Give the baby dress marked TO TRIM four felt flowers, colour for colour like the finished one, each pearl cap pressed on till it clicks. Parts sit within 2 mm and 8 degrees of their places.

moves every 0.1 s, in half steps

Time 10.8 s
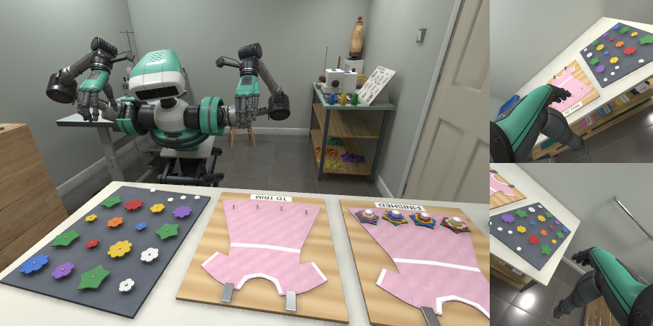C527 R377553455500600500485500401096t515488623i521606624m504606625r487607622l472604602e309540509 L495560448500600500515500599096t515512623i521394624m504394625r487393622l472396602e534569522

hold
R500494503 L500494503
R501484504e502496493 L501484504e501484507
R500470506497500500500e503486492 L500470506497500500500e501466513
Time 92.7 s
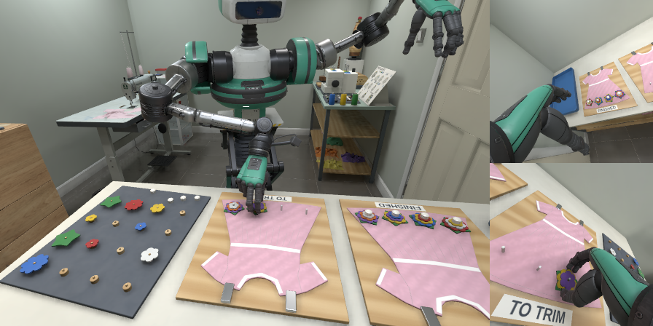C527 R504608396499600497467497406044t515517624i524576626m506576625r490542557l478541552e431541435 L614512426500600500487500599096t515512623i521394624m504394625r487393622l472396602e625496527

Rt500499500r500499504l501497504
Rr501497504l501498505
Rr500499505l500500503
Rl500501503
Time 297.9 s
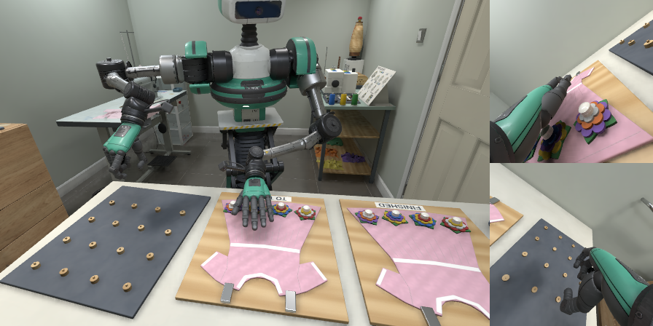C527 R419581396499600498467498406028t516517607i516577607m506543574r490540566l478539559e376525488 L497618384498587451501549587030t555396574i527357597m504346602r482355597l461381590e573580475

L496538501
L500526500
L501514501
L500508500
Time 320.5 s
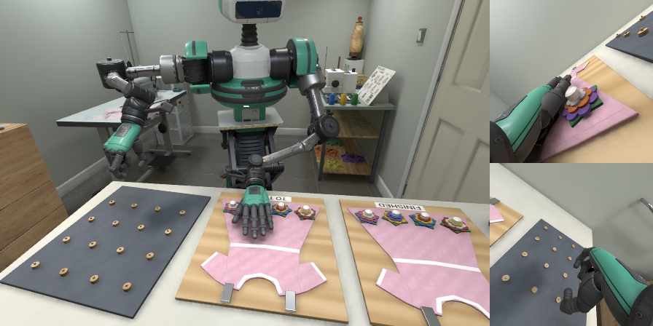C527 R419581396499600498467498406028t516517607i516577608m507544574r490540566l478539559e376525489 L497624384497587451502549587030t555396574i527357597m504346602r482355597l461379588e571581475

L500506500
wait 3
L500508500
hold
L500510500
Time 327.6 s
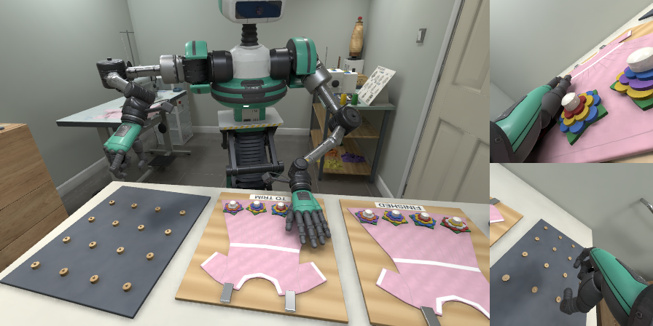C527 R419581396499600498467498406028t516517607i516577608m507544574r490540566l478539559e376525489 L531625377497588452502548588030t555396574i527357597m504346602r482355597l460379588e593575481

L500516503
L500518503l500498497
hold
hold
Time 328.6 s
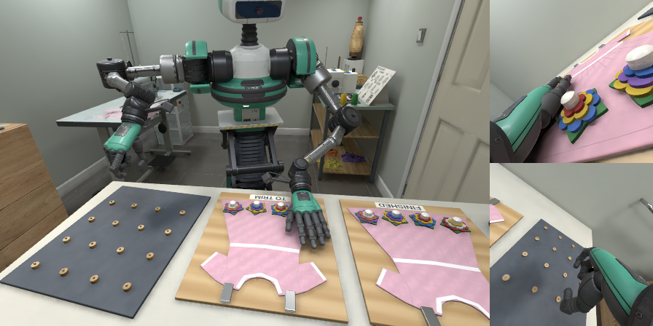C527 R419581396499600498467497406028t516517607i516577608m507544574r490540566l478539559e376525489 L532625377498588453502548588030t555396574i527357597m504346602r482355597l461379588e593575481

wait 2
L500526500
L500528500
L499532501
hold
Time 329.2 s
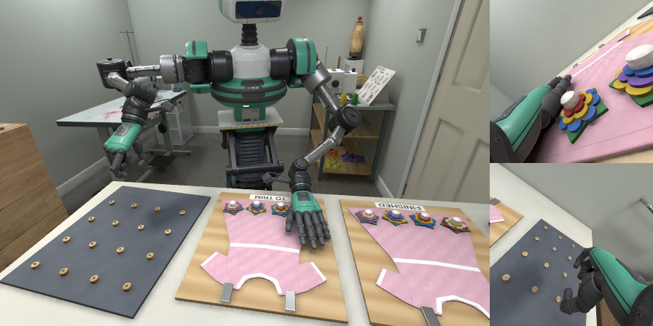C527 R419580396499600497467497406028t516517607i516577608m507544574r490540566l478539559e376525489 L531625377498588453503547588030t555396574i527357597m504346602r482355597l461379588e593575480

L500534503
hold
hold
R519506496t501506500i501494500 L499514501
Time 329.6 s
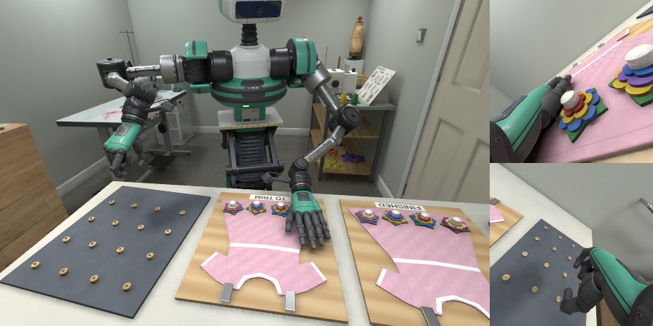C527 R419581396499600497467497406028t516517607i516577608m507544574r490540566l478539559e376525489 L531625377498589454503546589030t555396574i527357597m504346602r482355597l461379588e593575480

R541510497t501511500i501489500 L499490501
R572518498t500502500i500499500r500500499l501500500 L500450500e517490501
R592520502i500499500r499500500 L508414500e530476500
R604524506t500501500i500496500 L541414506e548466510
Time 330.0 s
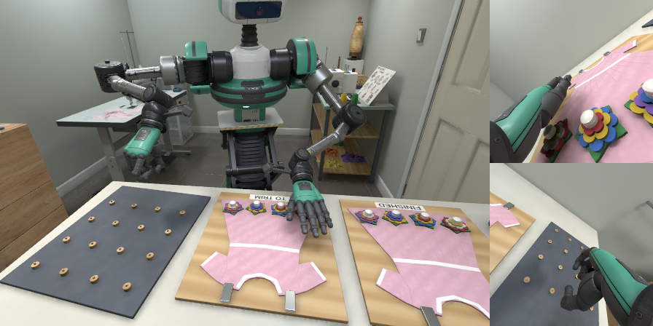C527 R434584396499600498467498406022t516521607i517572608m507544574r490540566l479539559e379526480 L532614377497588452502548588030t555396574i527357597m504346602r483355597l461379588e596573480

R607524507i501495500r500500501 L577442513e563462529
R607526504i501495500 L603468516e572460542
R609526502t501504499 L610478515e569456548
R607526504i500499500 L610482515e563454550
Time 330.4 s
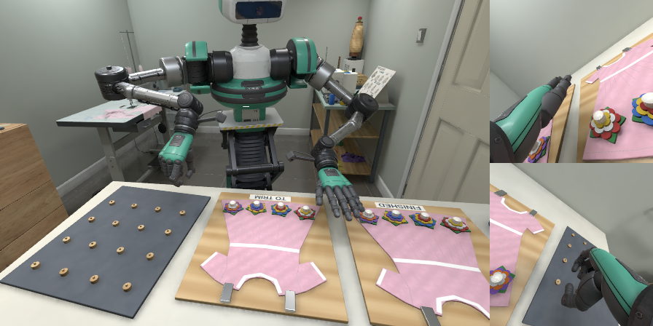C527 R456590396499600498467497406013t517526606i518566608m507544574r490540566l479539559e388530463 L553608380497587451502549587030t555396574i527357597m504346602r482355597l461379588e610565487

R607526504 L608482517e556452551
R606526505t500499500i500498500m500500499r500500499 L608484519e551452548
R607526504t500500501i499500500m499500500r499500500 L606482516l500501500
R607526504t499500500i500498500r500500499 L586486513
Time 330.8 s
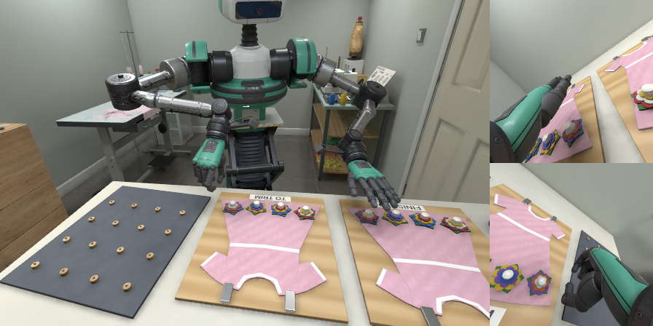C527 R478595397499600498467497406012t517527607i517565608m506544573r490540566l479539559e403534448 L574604383497587451502549587030t555396574i527357597m504346602r482355597l461380589e620555497

R607526504t500501500i500501500m500500501r500500501 L561490509
R603530505501500499500r501500500e594518454 L531496504l499496495
R595534505r500500501
R575534504 L500500500
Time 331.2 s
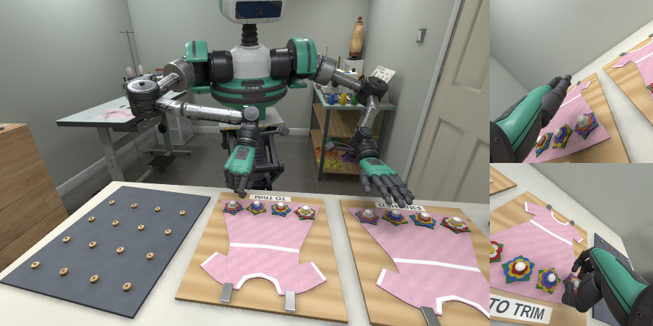C527 R498601397499600498466498406012t517528606i518566608m506544574r490540566l479539559e421539438 L580603384497587451502549587030t555396574i527357597m504346602r482355597l461380589e623551501

R549530503r499500500
R524518502
hold
hold
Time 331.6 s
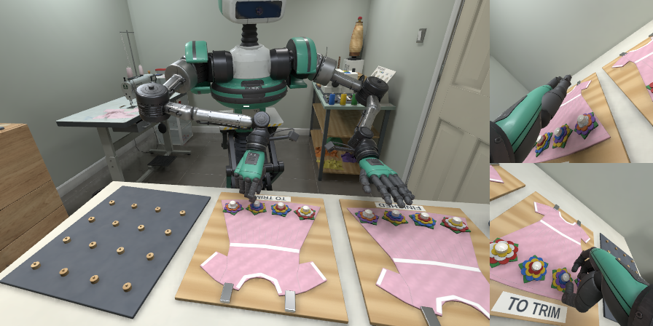C527 R503604398499600498466498406012t517528606i518566608m507544574r490540566l479539559e428541436 L580604384497587451502549587030t555396574i527357597m504346602r482355597l461379588e623552501

hold
hold
R500500500
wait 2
R500510494
R500522492
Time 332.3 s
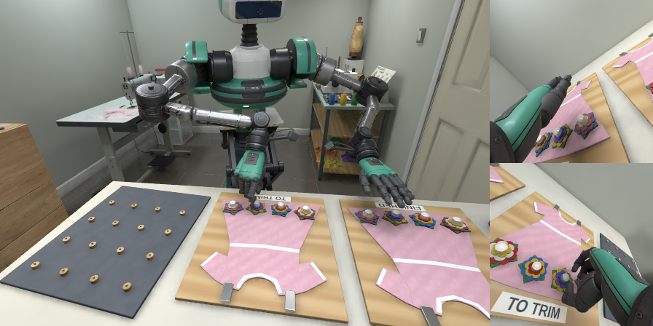C527 R503604398500600498467498406012t517528606i518566608m507544574r490540566l479539559e428541436 L580604384497587451502549587030t555396574i527357597m504346602r482355597l461379588e623552501

R500530494
R500528497
R500518500
R500508500
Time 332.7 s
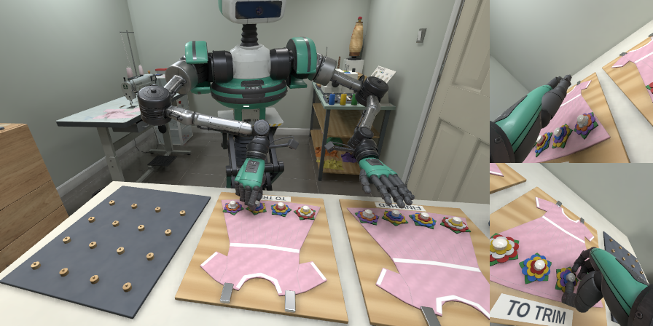C527 R503610396500600498467498406012t517528606i518566608m507544574r490540566l479539559e429543436 L580604384497587451502549587030t555396574i527357597m504346602r482355597l461379588e623552501

hold
hold
Rt500503500i500497500
Rt500505500i500495500
Ll500501500
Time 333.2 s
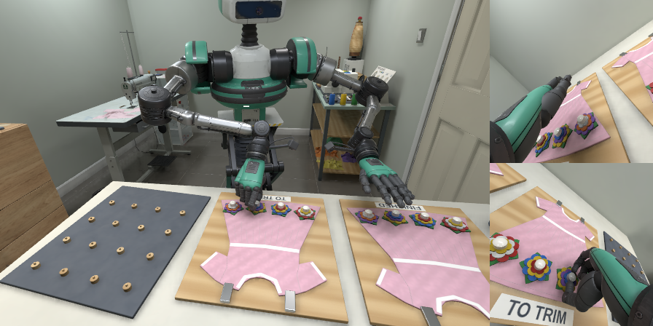C527 R503611396500600498467498406008t517530606i518564608m507544574r490540566l479539559e429544436 L580604384497587451502549587030t555396574i527357597m504346602r482355597l461379588e623552501

Ri501495500
Rt500498500i500499500
Rt500499499i500499499m500500499r500500498l500500499 Ll499496495
Rm500500497r500500497l500500498
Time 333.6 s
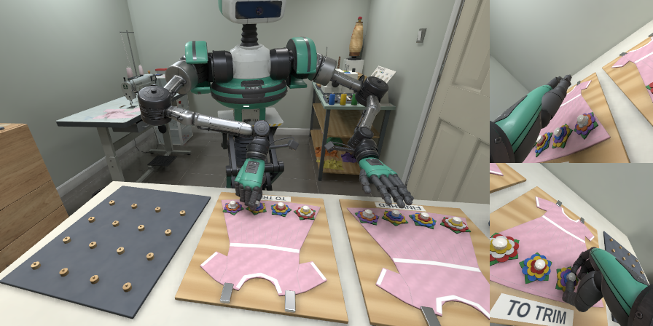C527 R503610396500600498467498406007t517531607i518562608m507544574r490540566l479539559e429544436 L580604384497587451502549587030t555396574i527357597m504346602r482355597l461382591e623552501

Rt500501499i500498499
hold
Rm500500499r500501499
Rm500500499l500501499
hold
Rr500500499
R500494500
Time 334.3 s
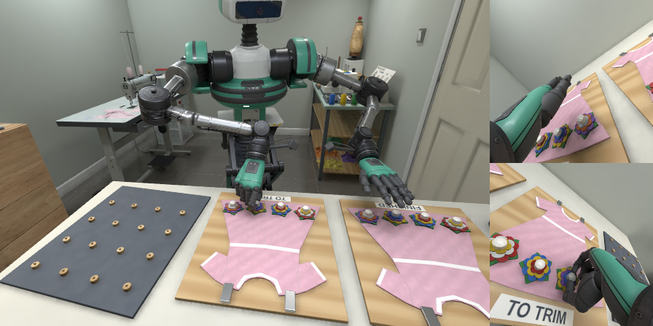C527 R503611396500600498467498406007t517531606i518561608m507544571r490541563l478540556e429544436 L580604384497587451502549587030t555396574i527357597m504346602r482355597l461379588e623552501

hold
hold
Ri500498499
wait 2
R499494501i500499500
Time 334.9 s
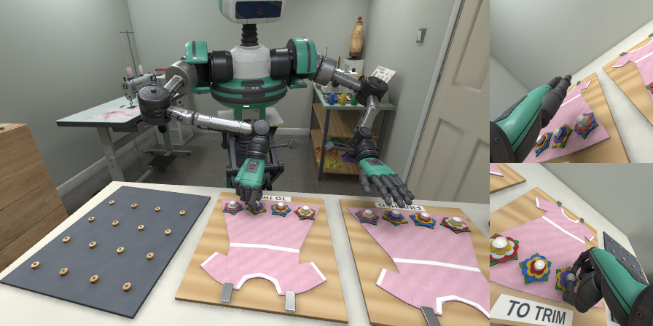C527 R503610396500600498467498406006t517531606i518561608m507544570r490541562l478540556e429543436 L580604384497587451502549587030t555396574i527357597m504346602r482355597l461379588e623552501

R499490501i500501500
R501476501t500499500
R507468499t500497500i500504500
R537470493i499504500m500500502r500500502l500500501
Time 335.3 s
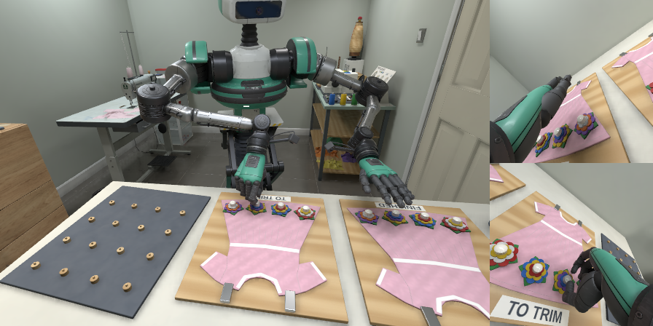C527 R504605396500600498466498406009t517529606i518563608m507544570r490541562l478540556e429542436 L580604384497587451502549587030t555396574i527357597m504346602r482355597l461379588e623552501

R571484488t500498501m500500503l500500502
R595494485r500500502
R602500484r500500502
R601500485m500500501
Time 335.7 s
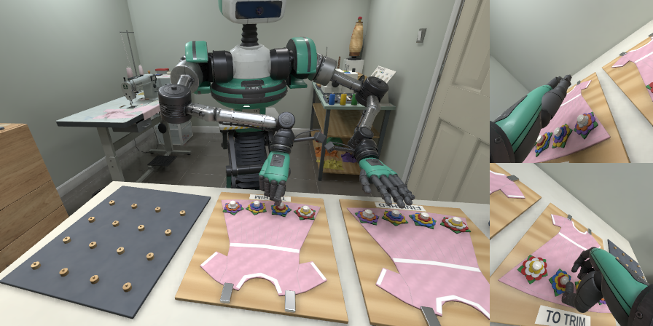C527 R522604393499600499466498406011t517528607i517566608m507544573r490541565l478540558e445542433 L580604384497587451502549587030t555396574i527357597m504346602r482355597l461379588e623552501

R595500485l501499501
R575500487 Ll500501500
R551500490
R526500495
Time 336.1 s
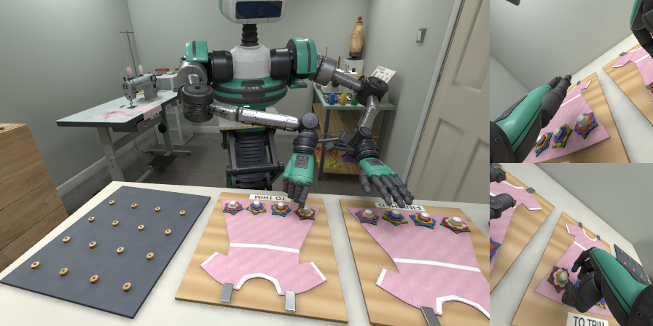C527 R536604390499600498466498406011t517528607i517566608m507543574r490541566l479539559e462542435 L580604384497587451502549587030t555396574i527357597m504346602r482355597l461382591e623552501

Ll499496495
hold
hold
hold
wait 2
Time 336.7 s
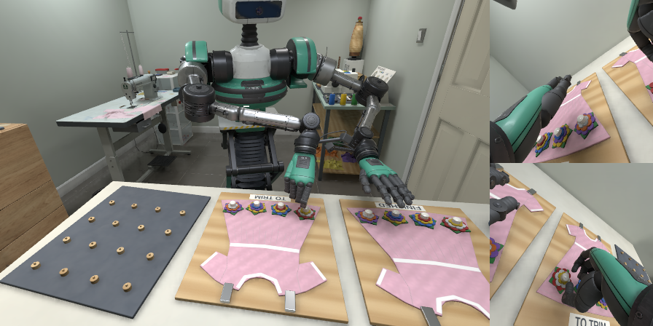C527 R537604390500600498467498406011t517528607i517566608m507543574r490541566l479539559e463542435 L580604384497587451502549587030t555396574i527357597m504346602r482355597l461379588e623552501

hold
R502510496
R502522490
R503530492
R502528496
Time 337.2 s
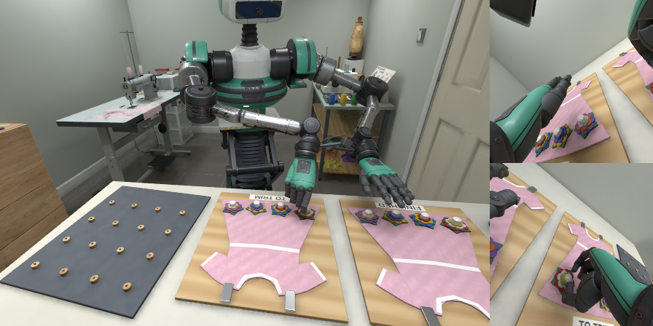C527 R537608389499600498467498406011t517528607i517566608m507543574r490541566l479539559e464543436 L580604384497587451502549587030t555396574i527357597m504346602r482355597l461379588e623552501

R500518500
R499508501
hold
hold
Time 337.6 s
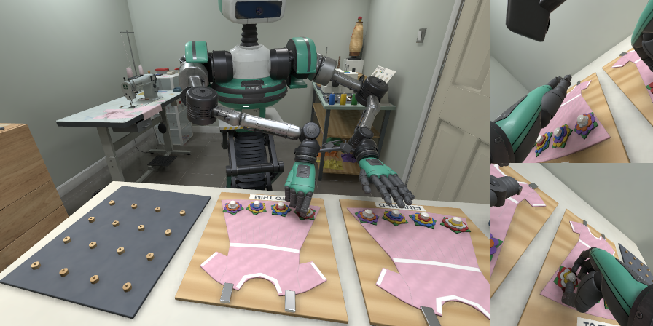C527 R537611389499600498467498406011t517528607i517566608m507543574r490541566l479539559e465545436 L580604384497587451502549587030t555396574i527357597m504346602r482355597l460379588e623552501

Rt500503500i500497500
Rt500505500i501495500
Ri501495500
Rt500502500i501495500
Rt500498499i500499499
Rt500499499i500498499m500500499r500500499l500500499
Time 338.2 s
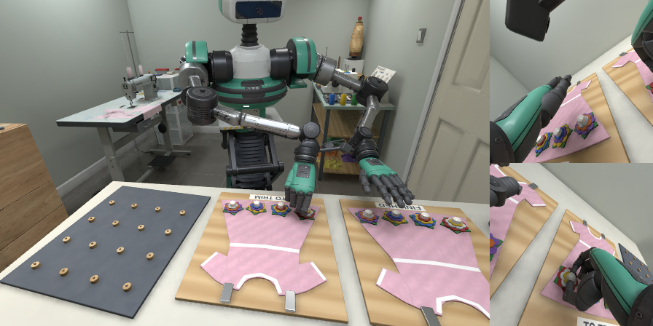C527 R537611389500600498467498406007t517530607i518561608m507543574r490541566l479539559e465545436 L580604384497587451502549587030t555396574i527357597m504346602r482355597l460379588e623552501

Rm500500498r500500498l500500498
Rt500502499i500498499m500500497
Rr500500498
Ll500501500
Rl500500499
hold
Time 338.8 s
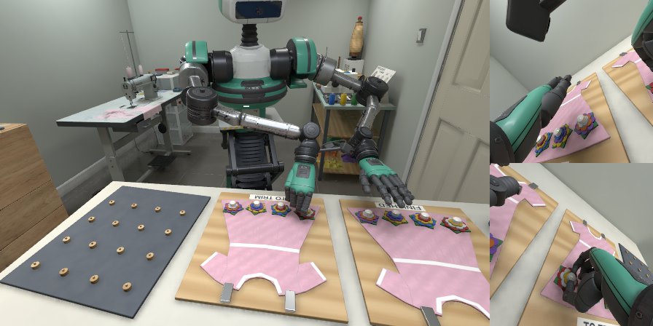C527 R537611389500600498467498406006t517531606i518561608m507543571r490540563l478539557e465545436 L580604384497587451502549587030t555396574i527357597m504346602r482355597l461380589e623552501

R500496500r500500499 Ll499496495
R500494500
R500492500
hold
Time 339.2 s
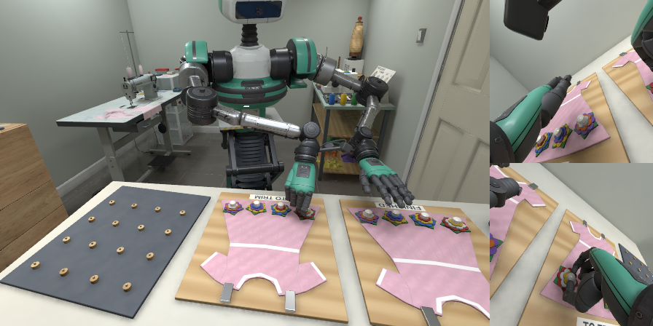C527 R537610389499600498467498406006t517531606i518561608m507543571r490540562l478539556e465544436 L580604384497587451502549587030t555396574i527357597m504346602r482355597l461380588e623552501

hold
hold
Ri500497499m500500499
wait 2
R500496500i500499499
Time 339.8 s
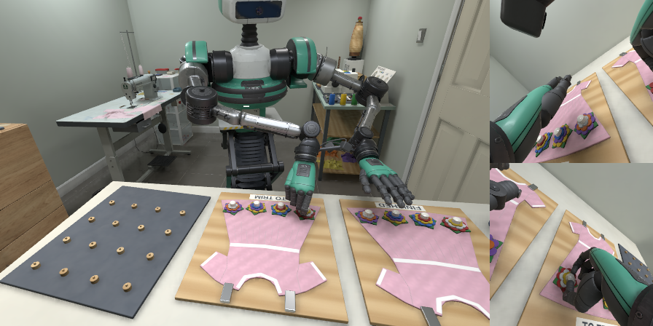C527 R537610389500600498467498406005t517531606i518560608m507543570r490540562l478539556e465544436 L580604384497587451502549587030t555396574i527357597m504346602r482355597l460379588e623552501

R500492500i500501500m500500501
R500478500t500499500
R499464501t500498500i500503500e493492496
R490442510t500494501i499507500m500500501r500500501l500500501
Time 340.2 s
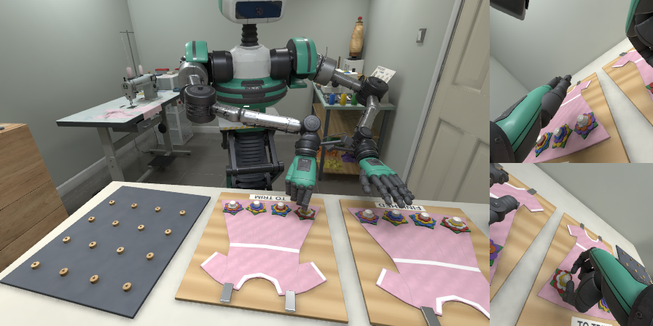C527 R537604389500600498467498406008t517530606i518562608m507543571r490540562l478539556e464543435 L580604384497587451502549587030t555396574i527357597m504346602r482355597l460379588e623552501

R481426521t499490501i498511500m500500502r500500502l500500502
R469420531t497488501i498514500m500500503
R462428538t499491501r500500502l501500502
R465444536t499495500r500500502
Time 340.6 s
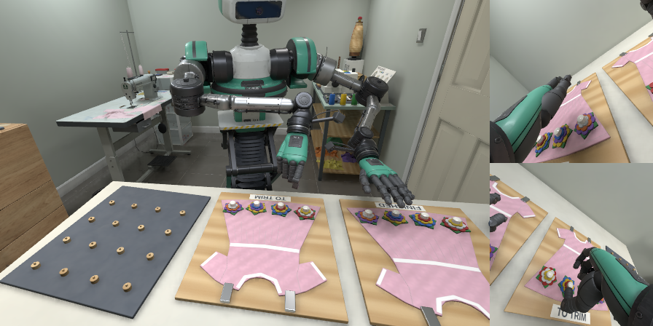C527 R532591394500600497467498406026t515519607i516575608m507543574r490540564l478539558e456537433 L580604384497587451502549587030t555396574i527357597m504346602r482355597l460379588e623552501

R472462526t501498500
R485480514
Re496490498
hold
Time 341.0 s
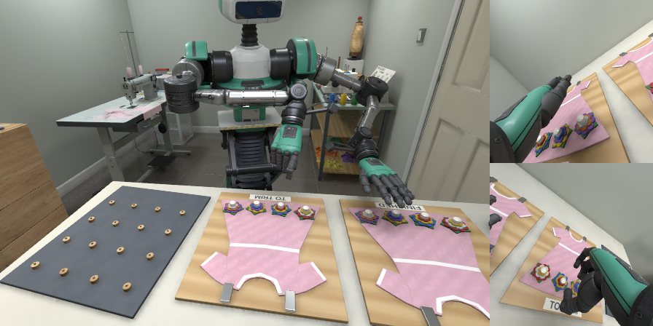C527 R528586398500600498467498406029t516517607i516577608m507543574r490540566l479539559e452534432 L580604384497587451502549587030t555396574i527357597m504346602r482355597l460379588e623552501

hold
hold
Ll500501500
hold
hold
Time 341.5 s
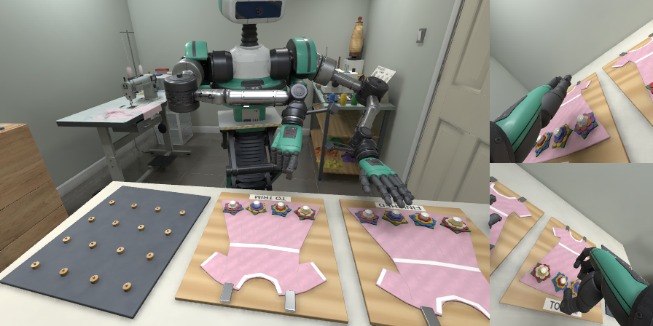C527 R528586398500600498466498406029t516517607i516577608m507543574r490540566l479539559e452534432 L580604384497587451502549587030t555396574i527357597m504346602r482355597l461381590e623552501

Ll499496495
hold
hold
hold
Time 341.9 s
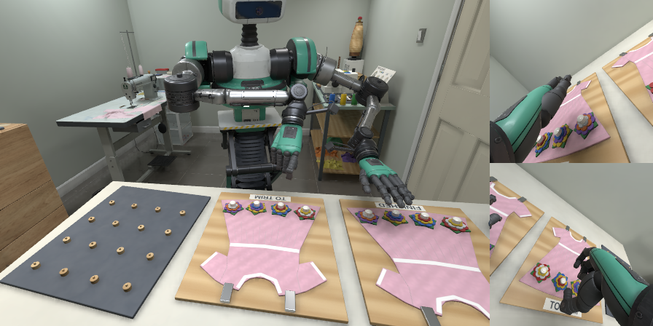C527 R528586398500600498466498406029t516517607i516577608m507543574r490540566l479539559e452534432 L580604384497587451502549587030t555396574i527357597m504346602r482355597l460380589e623552501

hold
hold
hold
hold
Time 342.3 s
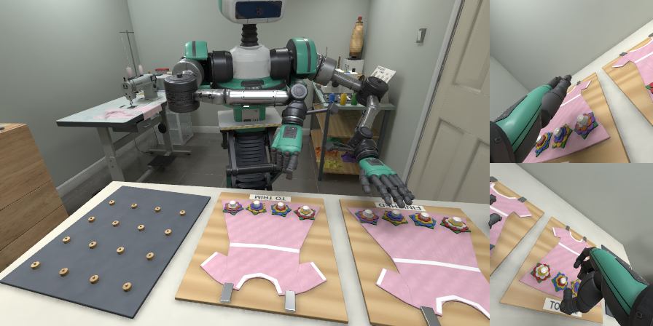C527 R528586398500600498467498406029t516517607i516577608m507543574r490540566l479539559e452534432 L580604384497587451502549587030t555396574i527357597m504346602r482355597l460379588e623552501

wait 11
Ll500498497
done
